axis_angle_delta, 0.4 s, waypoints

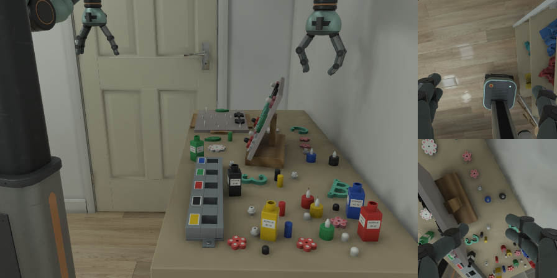R 410 -587 274, 0 0 -100, -28 -96 0, 52, tips 0 -36 145, 12 34 146, -12 34 146. L 578 186 287, 0 0 -100, 0 -100 0, 126, tips 0 75 145, 12 -74 147, -12 -74 147. Base. Camera -626 -549 420, 91 24 -33, 25 -97 0

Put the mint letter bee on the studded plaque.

right position: -8.7 -2.4 -12.2; rotation: 0.08 -0.03 1.00 3.8; gripper: 5.3; thumb: 0.0 0.1 0.0; index: 0.0 0.0 0.0; middle: 0.0 0.0 0.0
left position: 0.1 0.1 -0.1
base: 0.0 0.0 0.0
